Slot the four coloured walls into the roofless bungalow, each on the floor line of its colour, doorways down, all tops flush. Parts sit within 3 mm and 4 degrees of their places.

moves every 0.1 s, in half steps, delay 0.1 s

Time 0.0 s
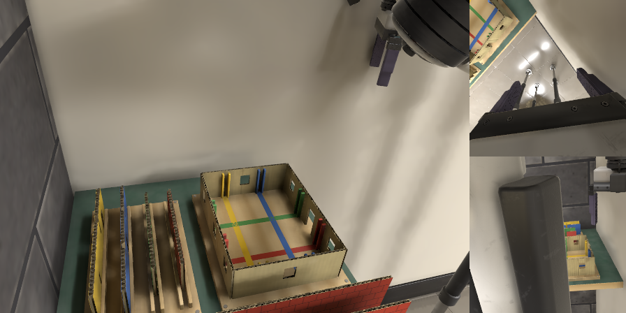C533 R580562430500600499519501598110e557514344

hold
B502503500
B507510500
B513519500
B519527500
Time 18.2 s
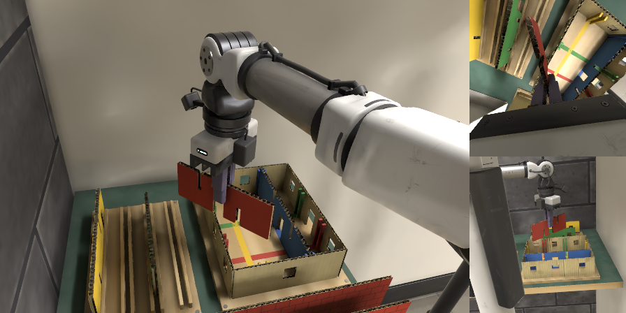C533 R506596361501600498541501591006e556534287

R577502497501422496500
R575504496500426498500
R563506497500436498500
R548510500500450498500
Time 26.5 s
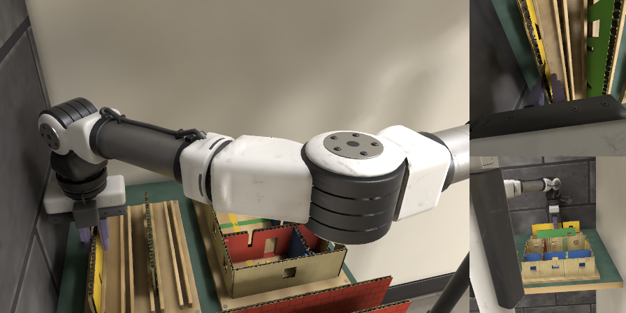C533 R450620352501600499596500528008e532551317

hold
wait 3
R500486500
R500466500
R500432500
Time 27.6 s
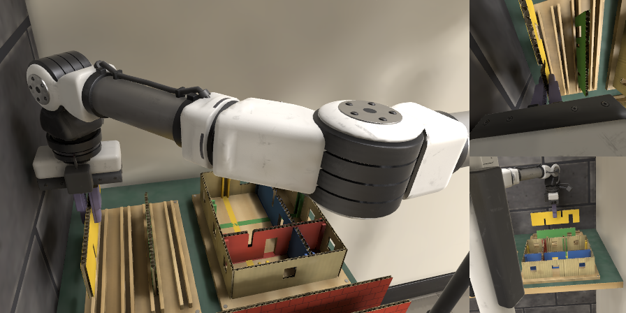C533 R451600353500600499596500528006e533539315

R564480516e523484456
R593494525499502498500e537488441
R615498533e542488438
R629500537e546488439
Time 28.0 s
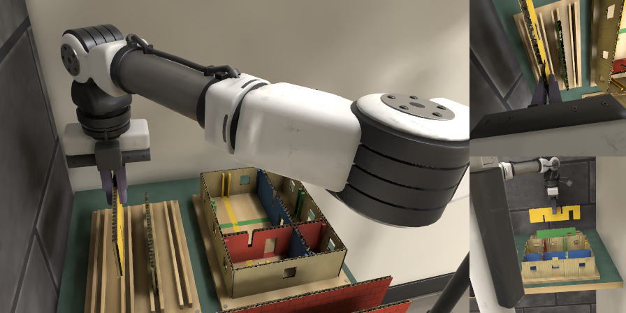C533 R464595356500600498596500527006e538536307

R633502536e541488451
R633504536499500496500e537488460
R627504536
R610506532499500498500
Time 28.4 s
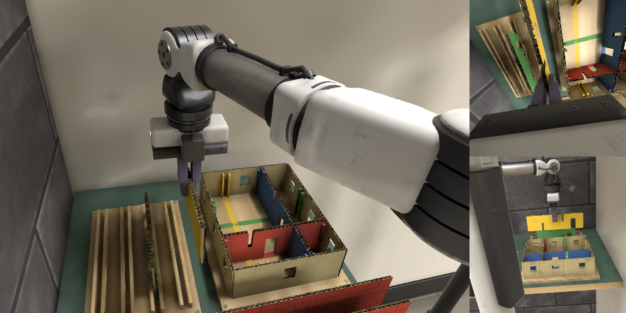C533 R492595364501600497596500527006e547533295

R587510524
R556510516
R529506509e502498499
R509504504e500496502
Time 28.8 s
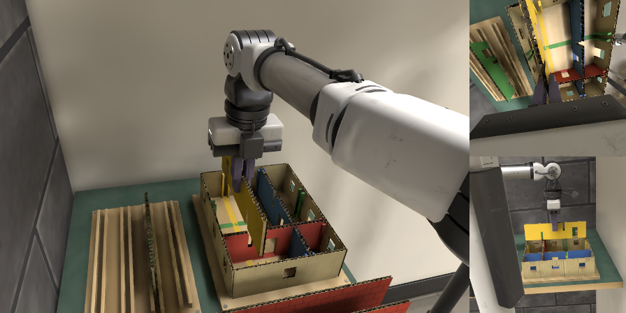C533 R511597369501600496596500527006e551534292

R502504500e500498502
R500504500
hold
hold
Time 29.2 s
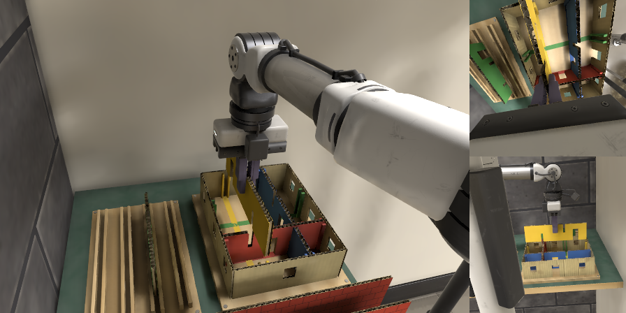C533 R512598370502600497596499527006e551533292

hold
R498504501500498500500
R496510501
R498512501
R500510500
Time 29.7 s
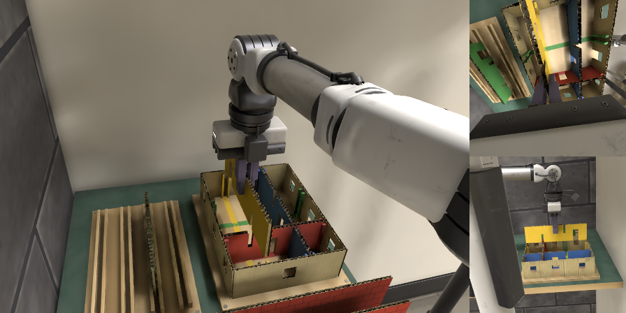C533 R511599370502600497596499528006e551534292

R500508502
R500508502
R500512502
R500514500502500500500
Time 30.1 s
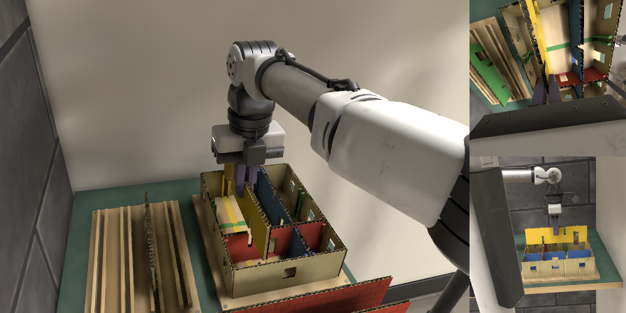C533 R511601370502600497596499528006e550535292

R500520498503500503500
R500526498
R500532498502500500500
R500536498
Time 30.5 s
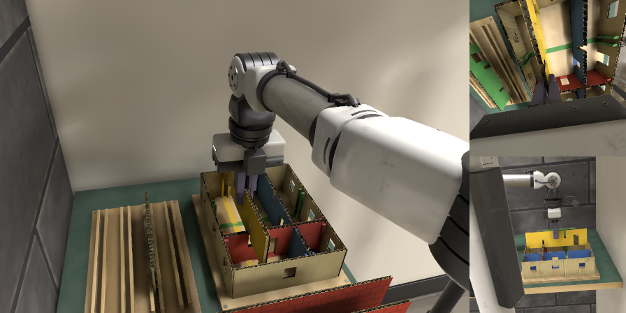C533 R511606370501600498596500528006e551539291

R500538500e501512496
R500538500
R500534500
R500528500
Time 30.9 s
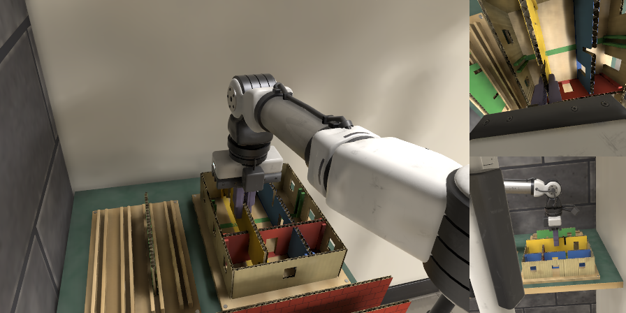C533 R511614370501600499596500528006e550543291

R500518500
R500510500
R500504500
hold
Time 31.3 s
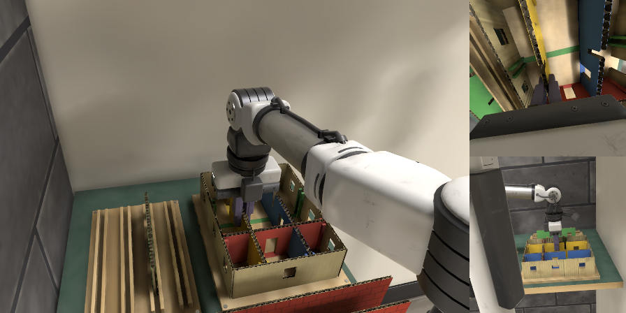C533 R511618370500600499596500528006e550544291

R500502500
hold
R500502500500500500524
hold
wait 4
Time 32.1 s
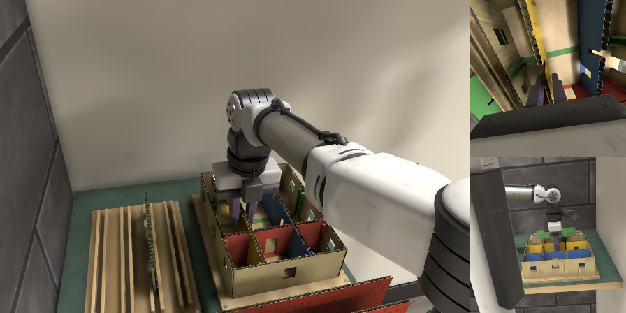C533 R511618370500600499596500528030e550544291

hold
hold
R500486500
R500470500
R500452500
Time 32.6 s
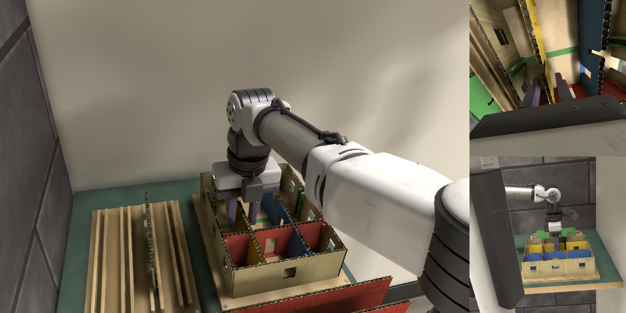C533 R511617370500600499596500528030e551544291

R496442499
R481454495e499472504
R462476488
R433492481
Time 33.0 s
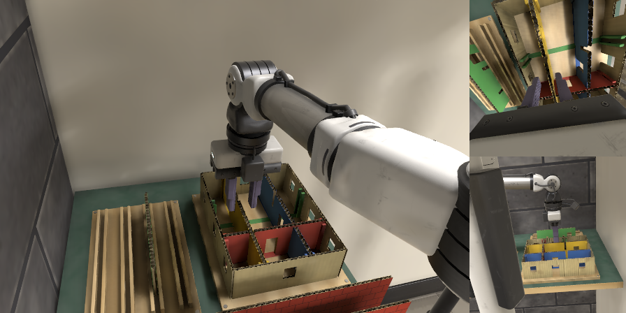C533 R510606369500600499596500528030e551539291

R405498474
R386502469e469506531
R379504465e466504537
R392504469e468510535
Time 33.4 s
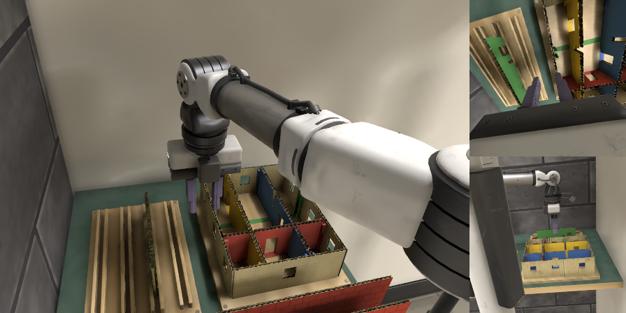C533 R491606364501600499596499528030e547540295

R415506477e473508532
R446506484
R473506493
R488504497
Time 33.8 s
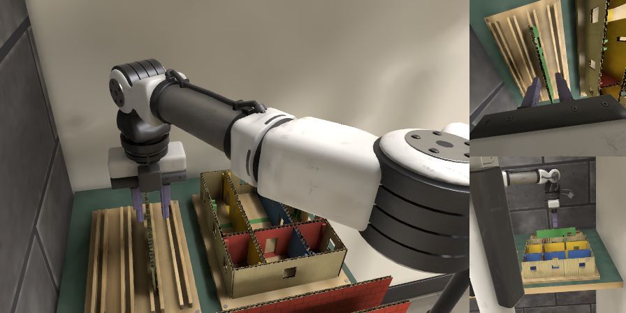C533 R472607358501600499596499528030e541541302

R496504499
hold
hold
hold
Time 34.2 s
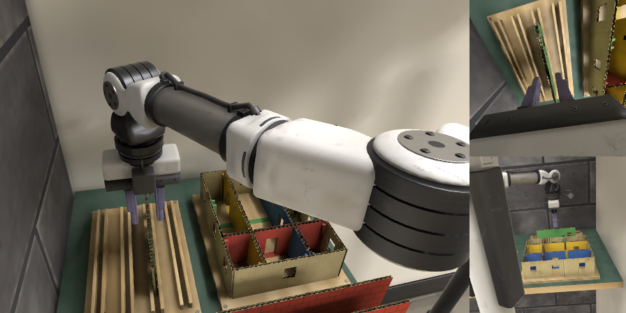C533 R471607358501600499596500528030e540542303

R502514500
R502530500
R502544500502500500500
R500548500
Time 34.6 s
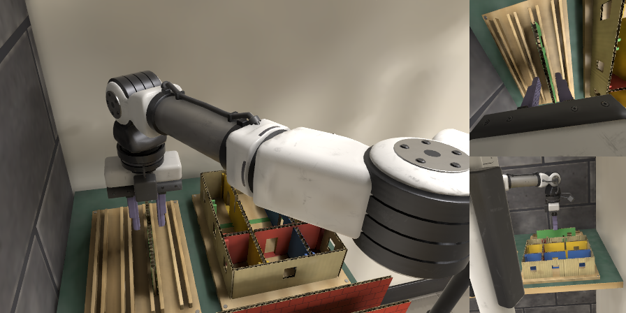C533 R471613358501600499596500528030e540545302

R500542500
R500530500e497508503
R500516500
hold
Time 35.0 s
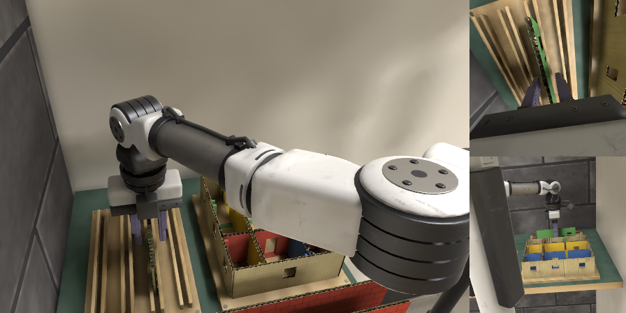C533 R471620358501600500596500528030e540548302

hold
R500500500500500500470
hold
hold
hold
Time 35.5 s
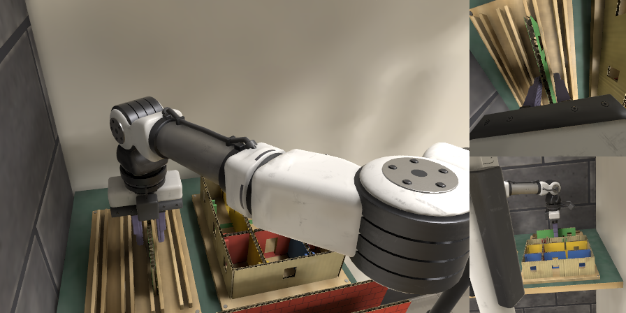C533 R471620358500600500596500528017e540548302

hold
hold
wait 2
R500484500
R500464500
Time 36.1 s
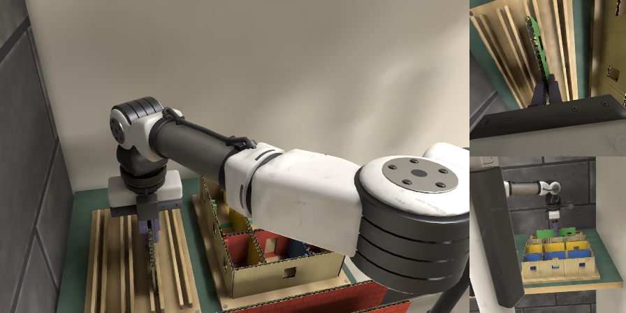C533 R471620358501600500596500528006e540548302

R500434500
R502412500e502454499
R504412501498502500500e504452499
R509428504500508500500e504462499
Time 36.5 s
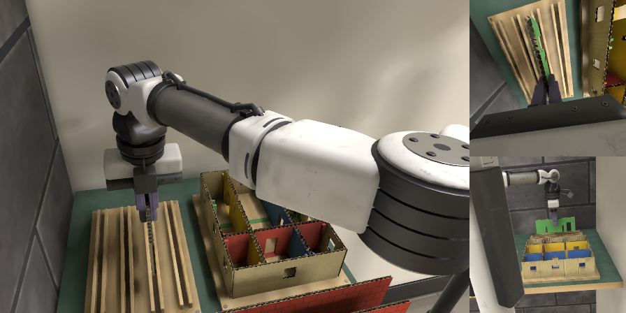C533 R472604358500600500596500528006e541542302

R522458512500522500500
R539482518500536500500
R559494529502554499500
R576500536502568499500e518502478
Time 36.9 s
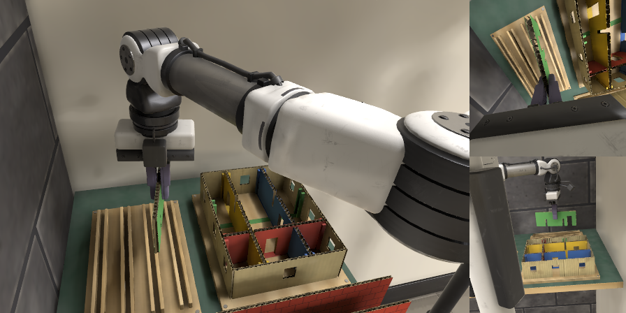C533 R478596362500600500600500507006e543536300

R581502539500576498500e515496483
R585500540500578498500e512500486
R585500540502578499500e509506490
R585502540502578499500e506508493
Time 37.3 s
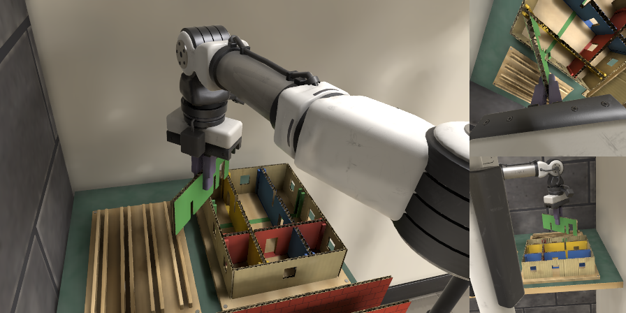C533 R498596371501600501584500445006e547537295

R585504540501578496500e500508498
R581504539501574496500e498510500
R568506532500562498500e495512505
R554510524500548498500e495508505
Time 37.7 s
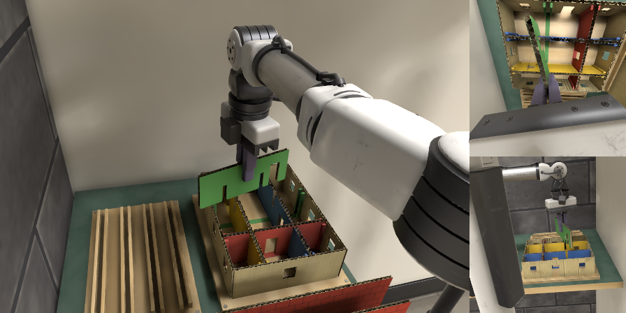C533 R515597380503600500543499410006e546539295

R533508517500532498500
R516506508500516498500
R506504501
R502504500
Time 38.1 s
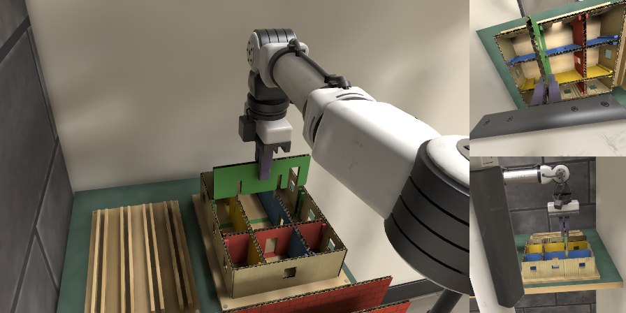C533 R520598382504600500528499404006e546540296

R500502500500500500500
hold
hold
R498504501
R496506501500502500500
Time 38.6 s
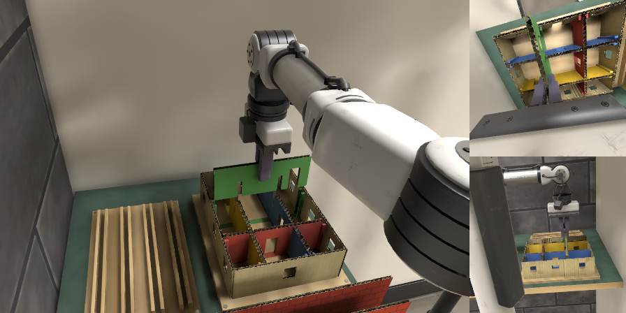C533 R520599382504600500528499404006e546540296

R498508500
R498508500
R498508500
R498510500
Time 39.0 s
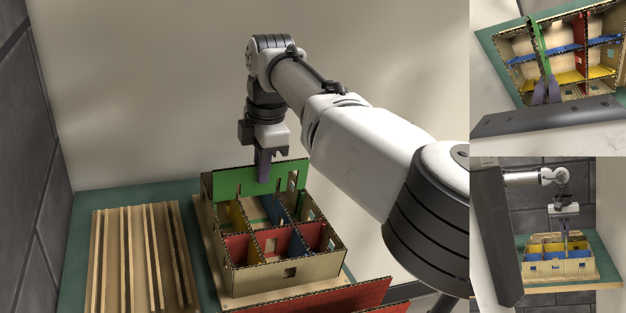C533 R519600382504600500527499404006e545541296

R500512500500500502500
R500514500
R502520500499500504500
R502526500
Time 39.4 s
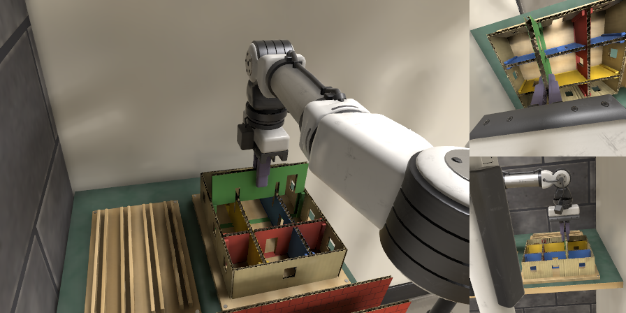C533 R519603382504600500527499404006e545542296

R502532500501500502500
R500536500501500502500e500514498
R500538500500500502500e498512501
R500538500e498512501
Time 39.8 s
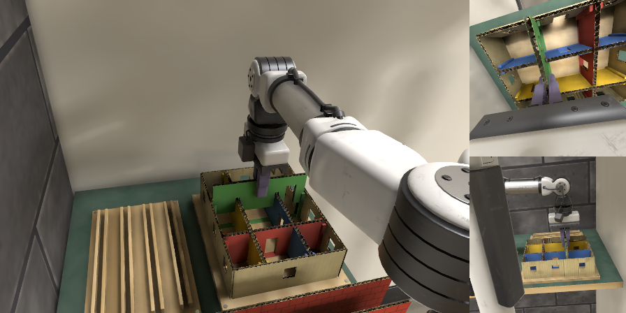C533 R519611382501600500527500404006e545546296

R500534500
R500526500
R500518500
R498512500
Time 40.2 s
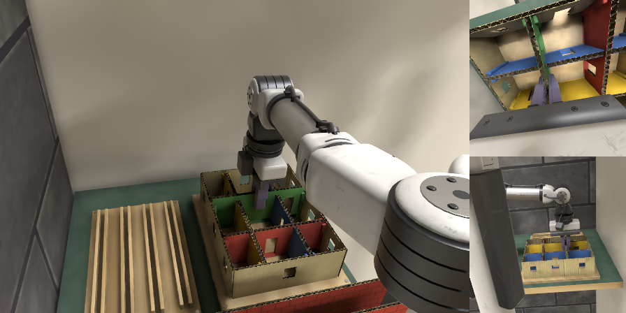C533 R520618382501600500527499404006e545549296

hold
hold
R500504500500500500524
hold
hold
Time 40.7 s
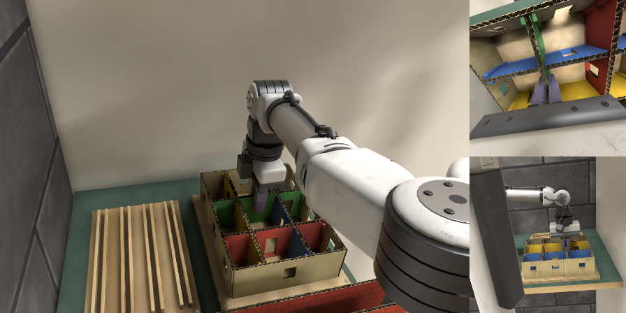C533 R519618382501600500527500404006e545549296

hold
hold
hold
hold
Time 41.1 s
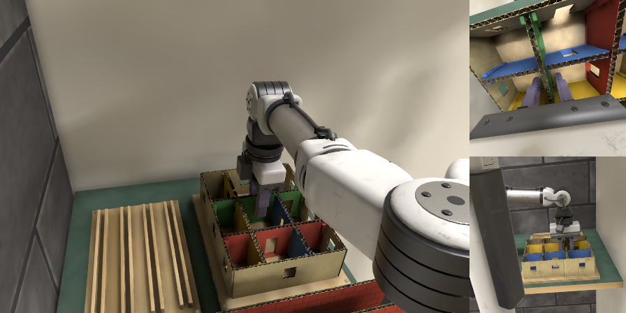C533 R519619382501600500527500404030e545549297

hold
R500486498
R500468498
R500446500
R504426501
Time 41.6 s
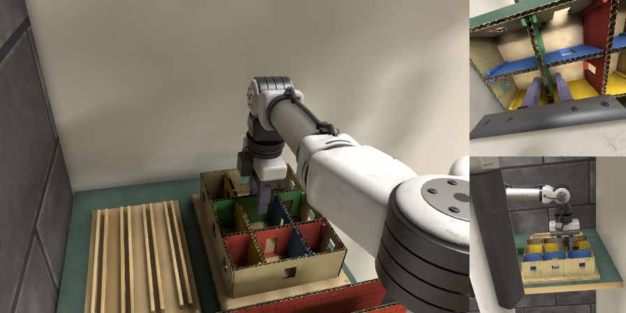C533 R519614382501600500527500404030e545546296

R515410498e508452494
R529406493e516446487
R537418491
R538436489
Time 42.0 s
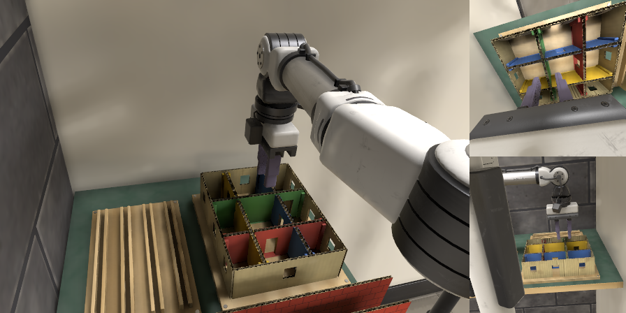C533 R523597381501600500527500404030e547538295

R529456493
R517476496
R509490498
hold
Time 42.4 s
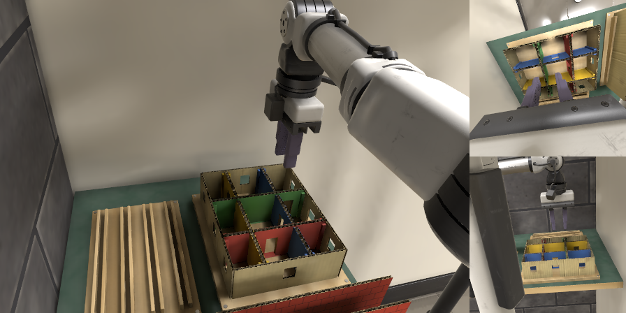C533 R529586379501600500527500404030e550533292

hold
hold
hold
hold
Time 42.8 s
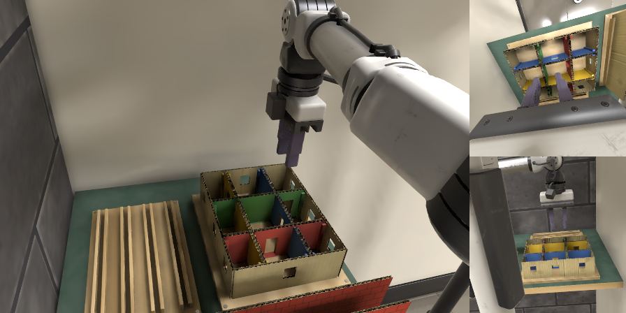C533 R529586379501600500527500404030e550533292

hold
hold
hold
hold
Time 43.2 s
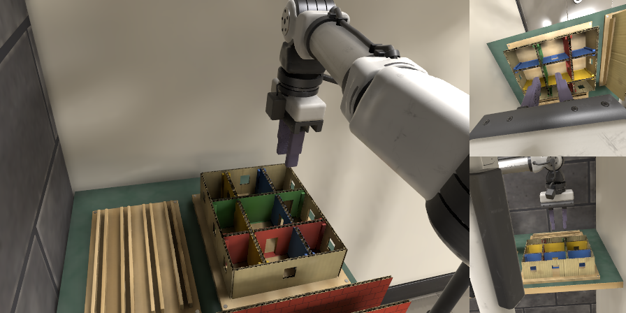C533 R529586379501600500527500404030e550533292

done
